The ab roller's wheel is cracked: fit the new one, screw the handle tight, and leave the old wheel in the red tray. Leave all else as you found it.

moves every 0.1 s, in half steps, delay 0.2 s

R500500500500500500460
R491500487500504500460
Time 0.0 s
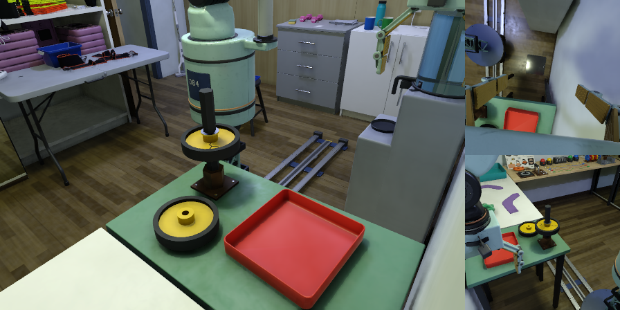C532 R615567439500600500578500438176e558396495

R476500466500512500460
R459500442500520500460
R445500425500528500460
R434500417500532500460
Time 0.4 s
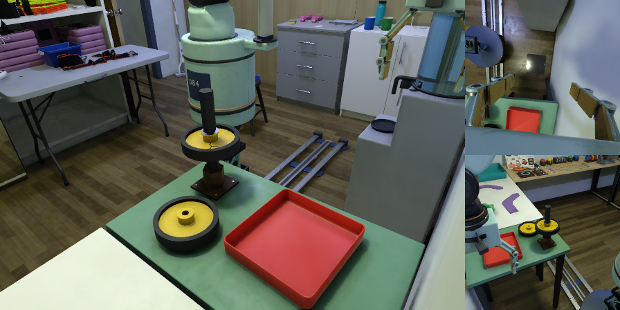C532 R610567432500600500573500431138e555396491

R426500420500532500460
R419500428498532499460
R413498436497530501466
R406494446496530503500
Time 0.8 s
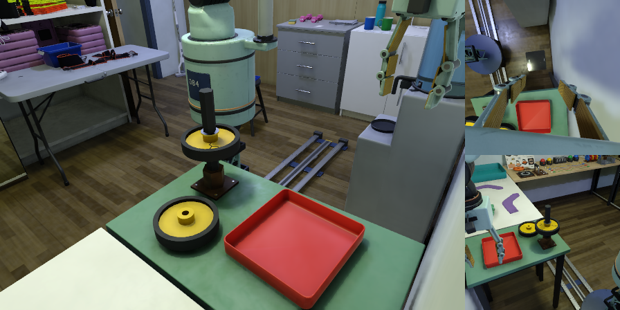C532 R594567415501600501554500416080e545398481

R401492457498532504500
R397486470499532502500
R395480478499532502500
R396476490498532504500
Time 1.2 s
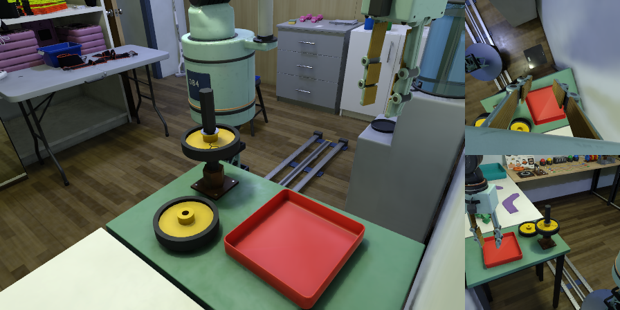C532 R575566406501600501535501406061e536397476

R396476499498532504500
R395476507498530504500
R393476515500530504500
R397480521501532503500
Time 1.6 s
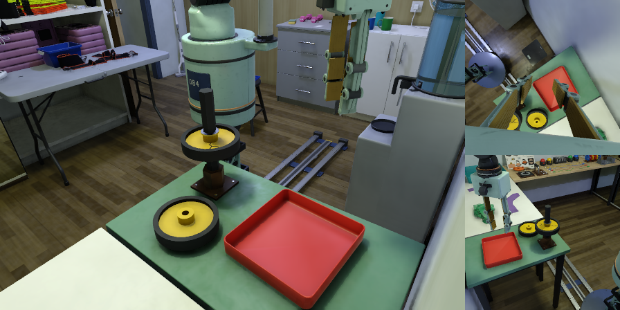C532 R549560404502600500508500400061e518388478

R398484526503532504500
R396486532502532505500
R398490537502532505500
R400494543501530503500
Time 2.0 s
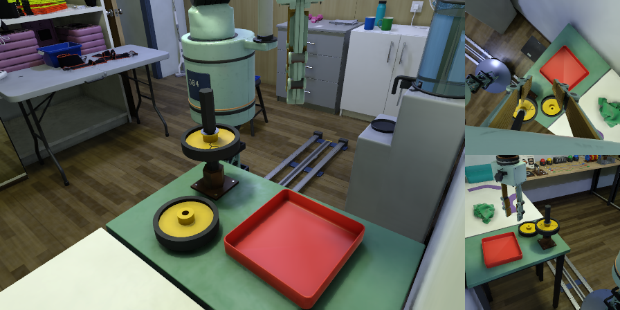C532 R526556410502600499483500401061e504382484

R400496545501530503500
R403496549503532504500
R405498550503532504500
R407500550502530505500
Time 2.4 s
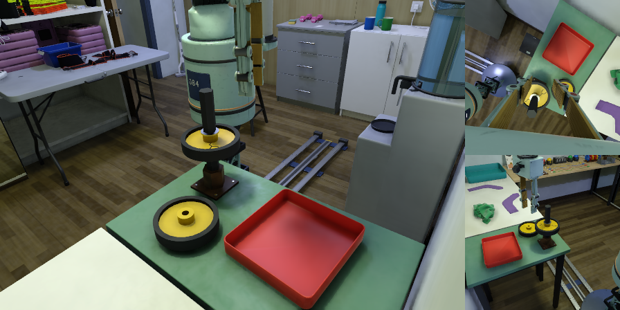C532 R505555419502600499460500408061e492376490

R412500549502528505500
R428500543505524504500
R447500532503518504500
R470500517502510505500
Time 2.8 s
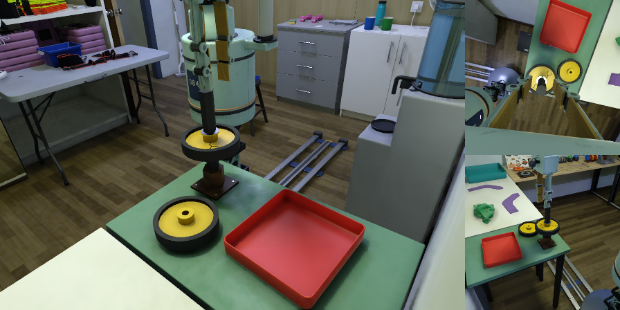C532 R486555430502600499442500419061e482372496

hold
R500502500503500504500
R502502501
hold
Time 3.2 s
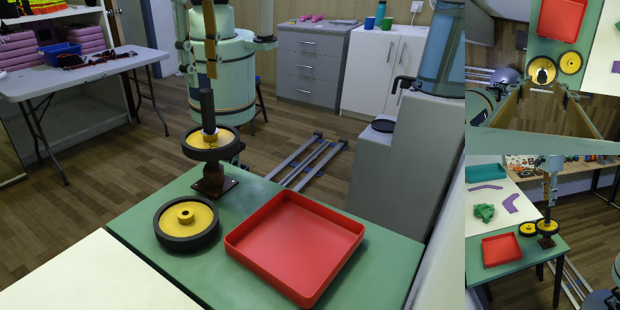C532 R482555432501600499438500422061e481372497

R504514500
R508540497
R508566497
R504582500
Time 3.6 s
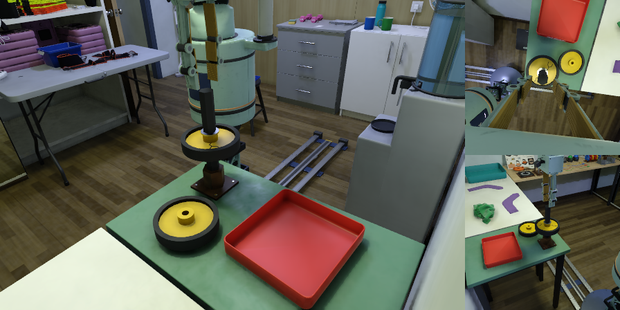C532 R482558432500600500438500422061e481372496

R500576500
R498558499
R500532500
hold
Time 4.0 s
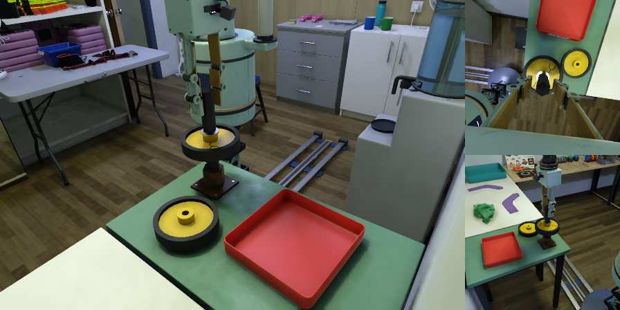C532 R483575432500600501438501422061e482383479

hold
R499498502
R500500500500500500460
R500500500500500500460
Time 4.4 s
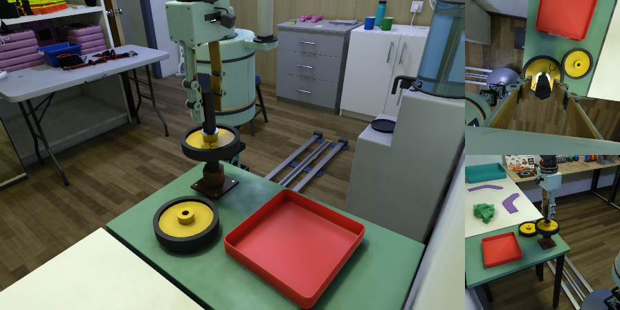C532 R483576432500600500438500422061e482383478

R500500500500500500460
hold
R500500500500500500460
R500500500500500500464
hold
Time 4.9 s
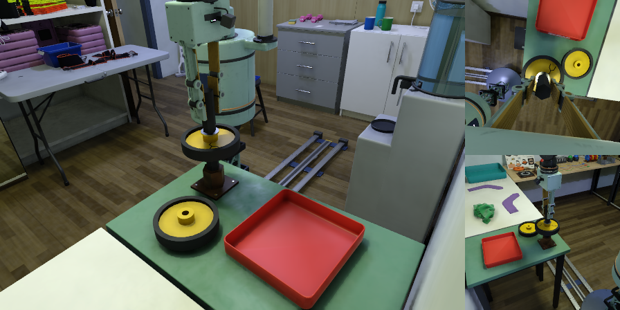C532 R483577432500600500438500422031e482383478

hold
hold
R500500500500480500500
R500500500500446500500
R500500500500426500500
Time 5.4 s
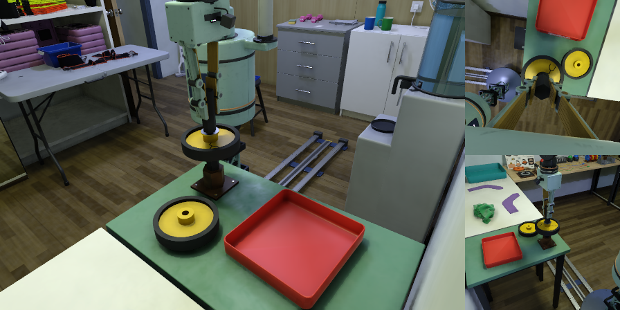C532 R483577432500600500439500421030e482383478

R501500503500420500500
R501500503500420500500
R501500503500420500500
R500500500500422500500
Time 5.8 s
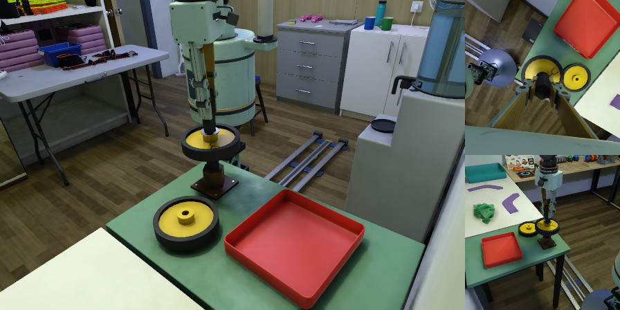C532 R483576432500600500490500401030e482383478

R500500500500422500500
R501500503500422500500
R501500503500420500500
R500500500500420500500
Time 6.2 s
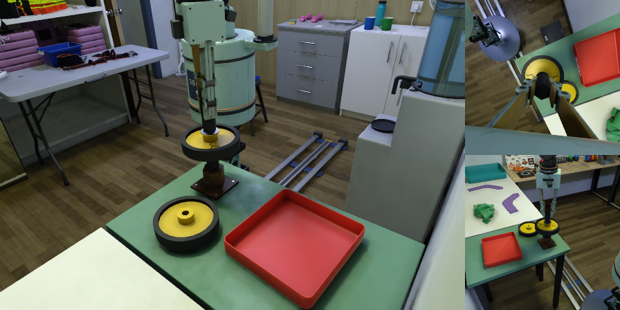C532 R483576432500600500548500412030e482383478

R500500500500422500500
R500500500500422500500
R501500503500422500500
R499500502500422500500
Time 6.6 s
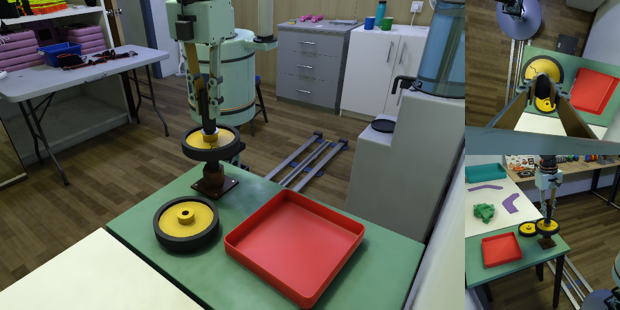C532 R483576432500600500590500456030e482383478

R500500500500422500500
R500500500500422500500
R502500501500422500500
R500500500500422500500
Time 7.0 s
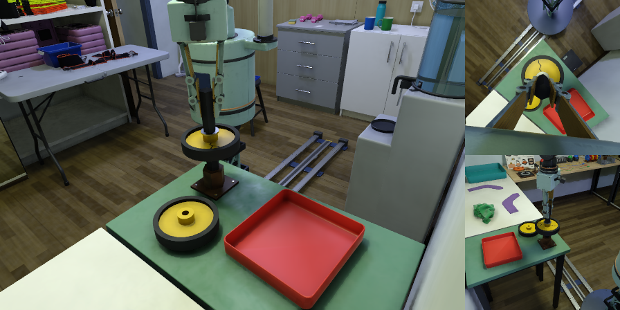C532 R483576432500600500599500514030e482383478

R500500500501420498500
R500500500501420498500
R501500503500422500500
R501500503500422500500
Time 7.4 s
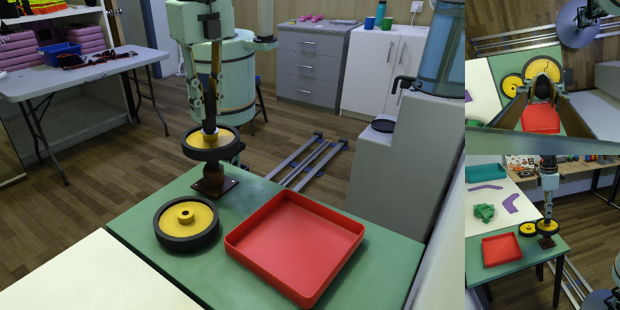C532 R483576432500600500573500568030e482383478

R500500500501422498500
R500500500503422499500
R500500500500422500500
R501500503500422500500
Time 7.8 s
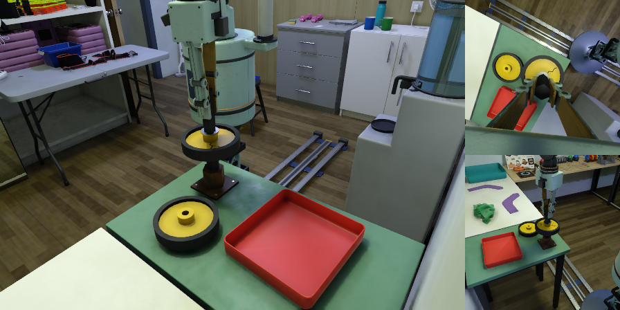C532 R483576432500600500521500598030e482383478

R499500502500422500500
R500500500502422501500
R500500500502422501500
R500500500500422500500
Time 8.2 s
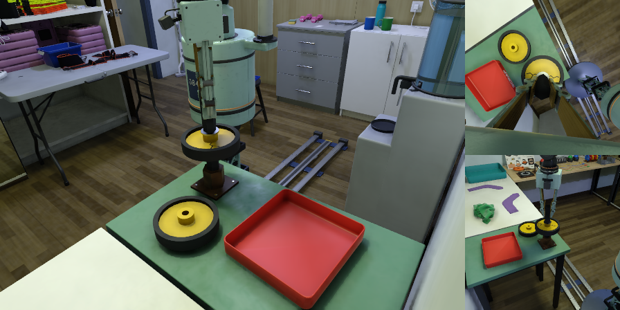C532 R483576432500600499469501595030e482383479

R499500502500422500500
R500500500500420500500
R500500500502424501500
R500500500500450500500
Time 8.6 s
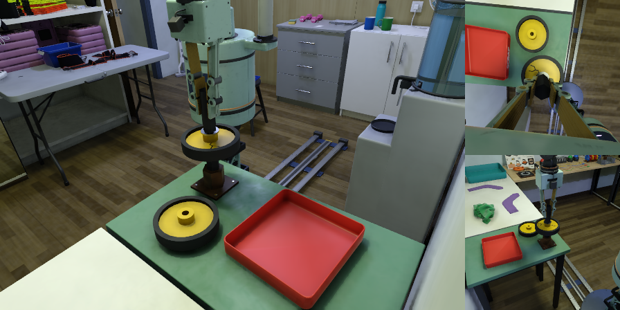C532 R483576432500600500416500555030e482383479

R499500502500480500500
hold
hold
R500500500500500500516
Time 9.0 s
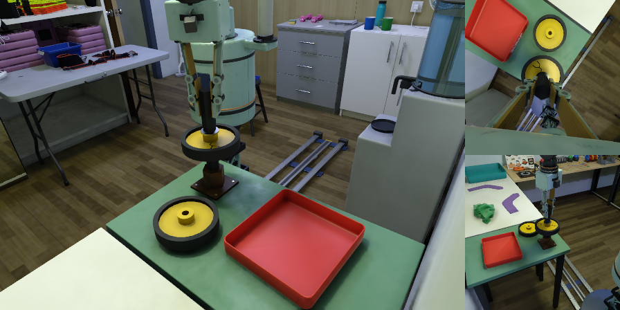C532 R483576432500600500404500527030e482383479

hold
hold
hold
hold
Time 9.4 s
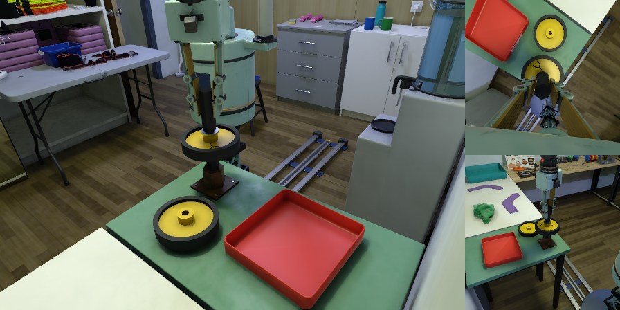C532 R483576432500600500404500527047e482383479

hold
R500500500500514500500
R500500500500544500500
R500500500500570500500
R500500500500580500500
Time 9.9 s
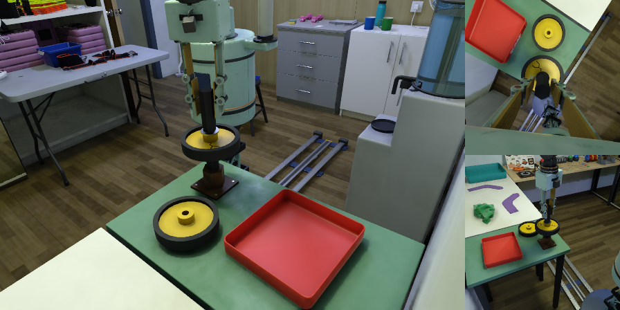C532 R483576432500600500409500541047e482383479

R500500500500582500500
R500500500500580500500
R502500501500580500500
R502500501500580500500
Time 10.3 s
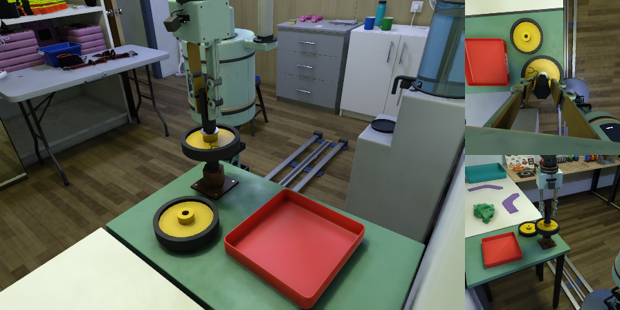C532 R483576432500600500450500586047e482383479

R500500500500580500500
R498500499500580500500
R500500500501580498500
R500500500501580498500
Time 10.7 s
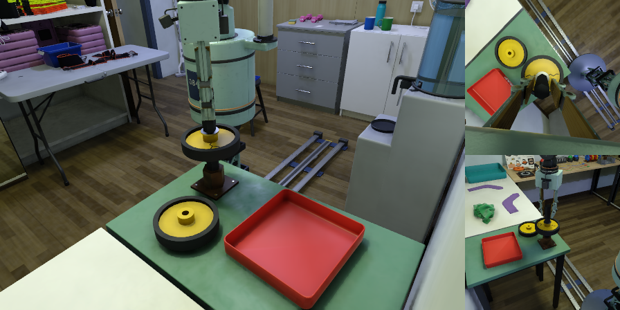C532 R483576432500600500509500600047e482383479

R500500500500580500500
R500500500500580500500
R500500500500580500500
R500500500500580500500
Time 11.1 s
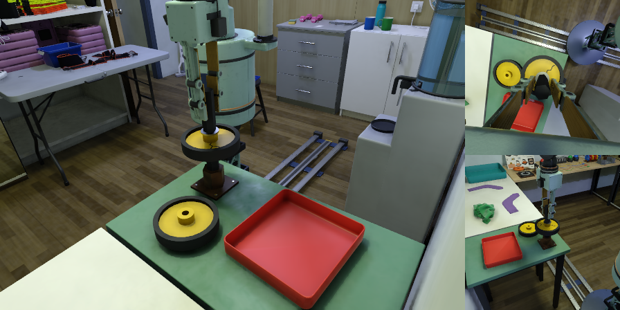C532 R483576432500600500565500576047e482383479

R500500500500580500500
R500500500500580500500
R500500500500580500500
R500500500500580500500
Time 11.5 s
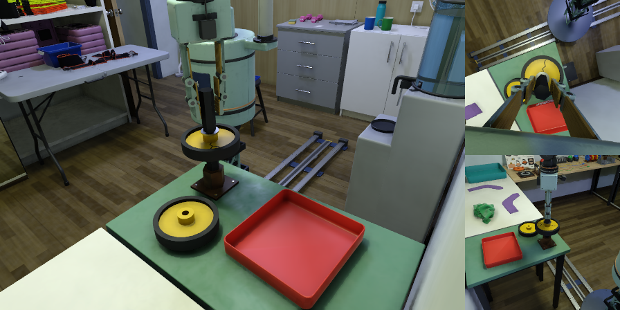C532 R483576432500600500597500524047e482383479

R500500500500580500500
R500500500500580500500
R500500500501580498500
R500500500501580498500
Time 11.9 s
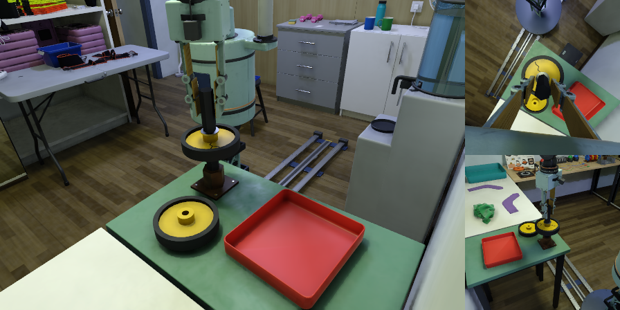C532 R483576432500600500595500470047e482383479

R500500500500580500500
R502500501500580500500
R500500500500580500500
R498500499500580500500
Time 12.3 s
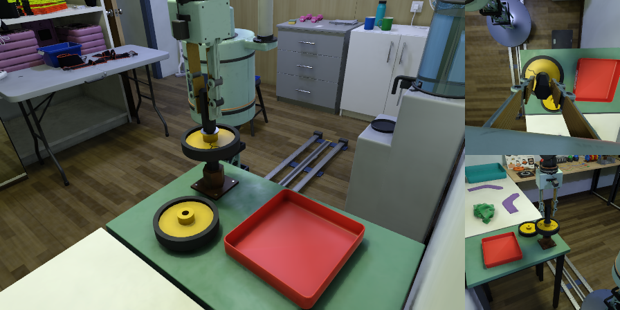C532 R483576432500600500554500416047e482383478

R500500500500580500500
R500500500500580500500
R500500500500580500500
R500500500500580500500
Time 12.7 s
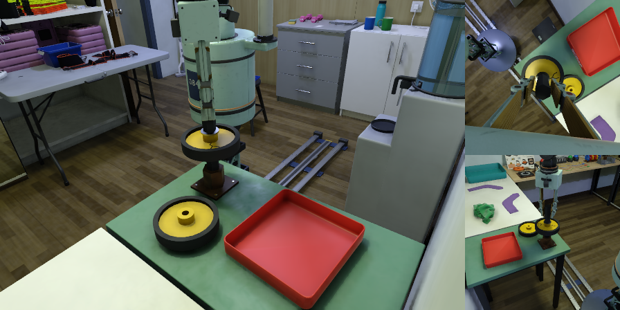C532 R483576432500600500495500400047e482383478

R502500501500580500500
R502500501500580500500
R500500500500560500500
R498500499500528500500
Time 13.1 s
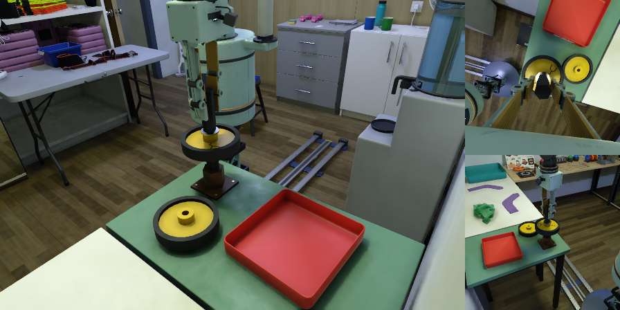C532 R483576432500600500444500417047e482383478

hold
hold
hold
R502500501500500500460
R502500501500500500460
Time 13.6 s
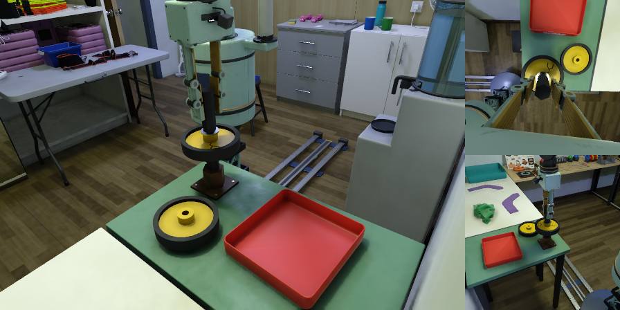C532 R483576432500600500428500430047e482383478

R500500500500500500460
R498500499500500500465
hold
hold
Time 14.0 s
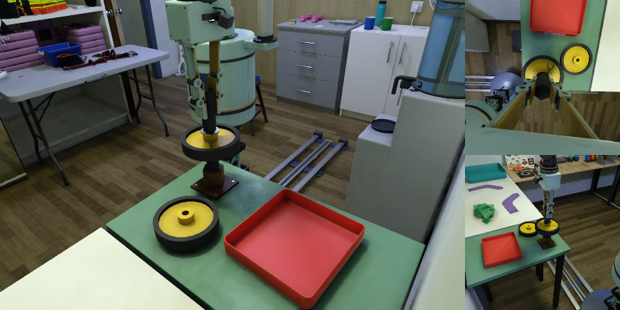C532 R483576432500600500428500430031e482383478

R500500500500480500500
R500500500500448500500
R500500500500426500500
R502500501500420500500
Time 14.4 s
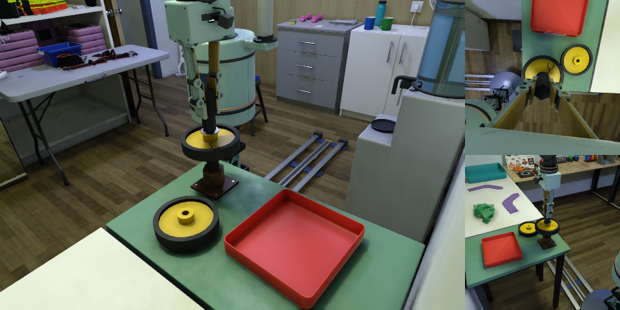C532 R483576432500600500437500422030e482383478

R500500500500420500500
R499500502500420500500
R499500502500420500500
R500500500500420500500
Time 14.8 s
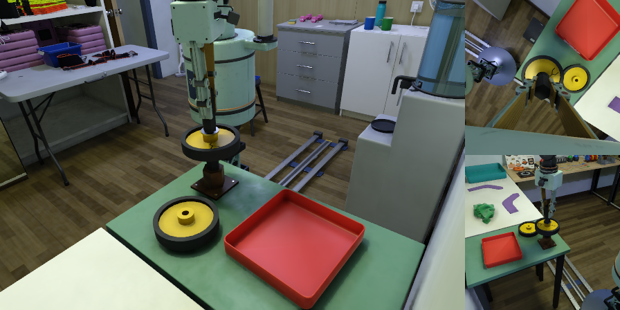C532 R483576432500600500493500400030e482383478

R500500500500420500500
R500500500500420500500
R500500500500420500500
R500500500500420500500
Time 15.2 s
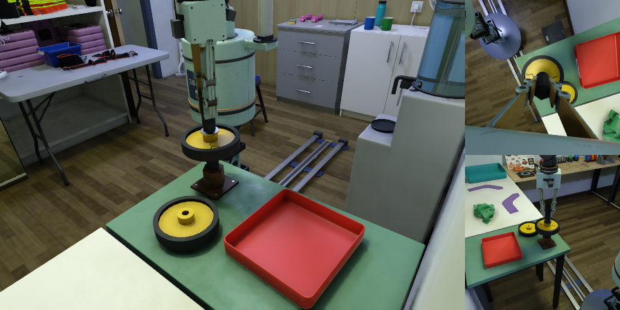C532 R483576432500600500552500415030e482383478

R500500500500418500500
R500500500500418500500
R500500500500420500500
R500500500501420498500
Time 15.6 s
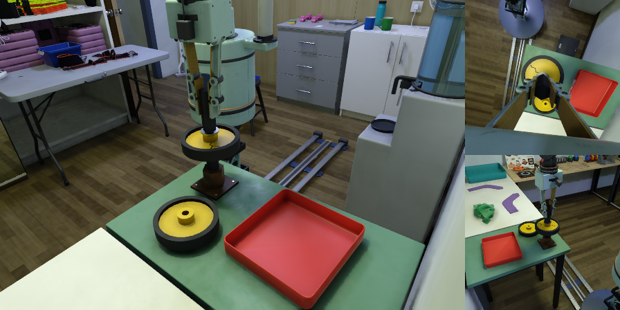C532 R483576432500600500592500461030e482383478

R500500500501420498500
R502500501500420500500
R501500503500420500500
R500500500501420498500
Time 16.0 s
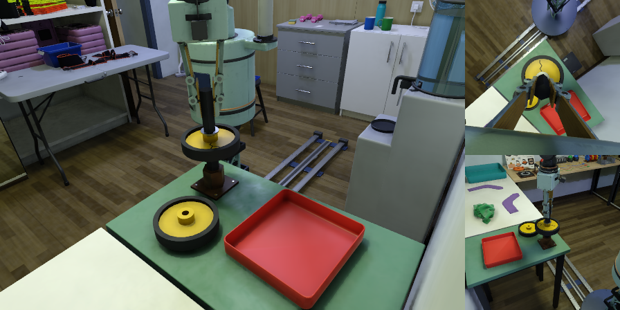C532 R483576432500600500598500522030e482383479

R500500500501420498500
R500500500500420500500
R502500501500420500500
R500500500501420498500
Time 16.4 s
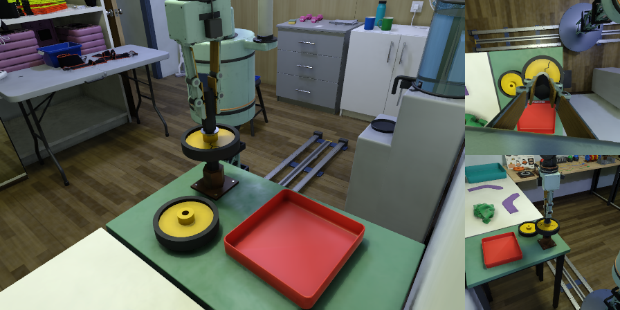C532 R483576432500600500567500575030e482383479

R500500500502418501500
R499500502500420500500
R501500503500420500500
R500500500502418501500
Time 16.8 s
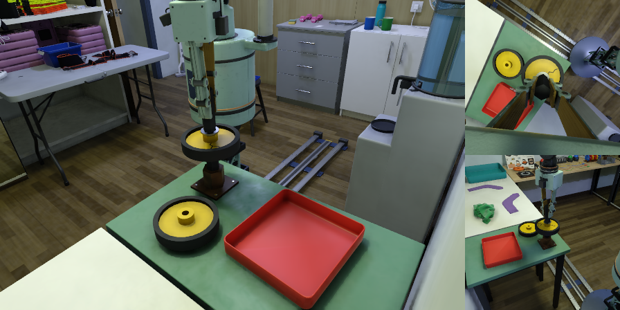C532 R483576432500600500511500599030e482383479

R502500501502420501500
R500500500502420501500
R499500502500420500500
R500500500502420501500
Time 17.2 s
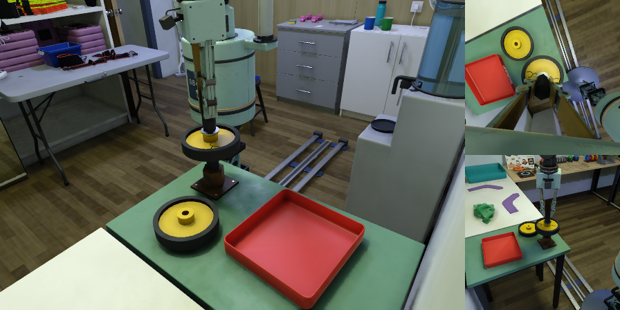C532 R483576432500600499451500587030e482383479

R500500500502420501500
R500500500500420500500
R499500502500444500500
R499500502500478500500
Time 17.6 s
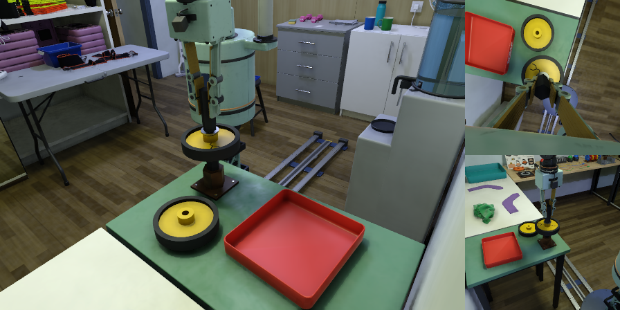C532 R483576432500600500413500550030e482383479

hold
hold
R500500500502500501516
hold
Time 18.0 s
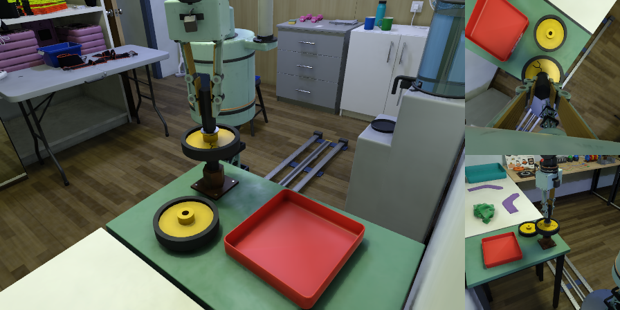C532 R483576432500600500404501527030e482383479

hold
hold
R500500500500510500500
R500500500500540500500
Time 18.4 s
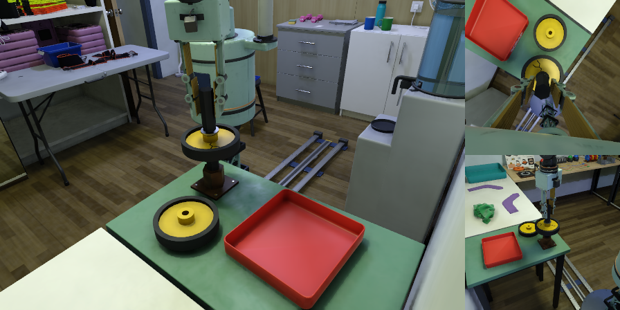C532 R483576432500600500404500526047e482383479

R500500500500568500500
R500500500500580500500
R500500500500582500500
R500500500500580500500
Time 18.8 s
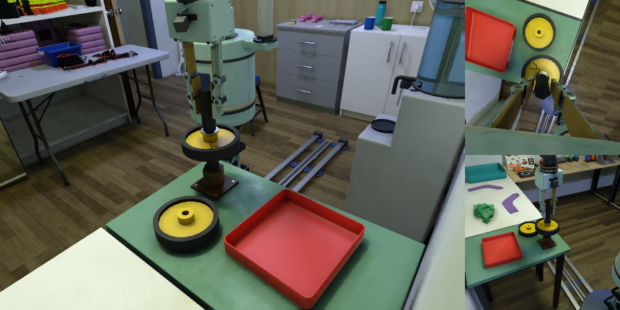C532 R483576432500600500424500565047e482383479

R500500500500580500500
R500500500500580500500
R500500500500580500500
R500500500500580500500
